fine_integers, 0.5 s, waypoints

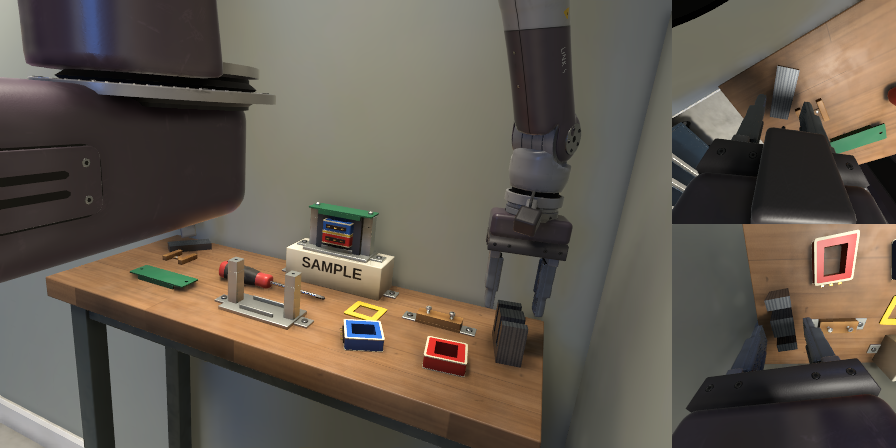R 483 -393 75, -1 0 -100, -16 99 0, 52. L 546 248 50, 11 -6 -99, -61 -79 -2, 50. Base. Camera -141 -394 323, 88 39 -27, 42 -90 7
48256,-39334,7480,2570,-31206,-45,5211,54596,24756,5020,29421,-10126,2021,4994,0,0,0

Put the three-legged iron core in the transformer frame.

48256,-39334,4480,2709,-31220,-19,1845,54614,24738,5015,29417,-10125,2017,4994,-17,2,0
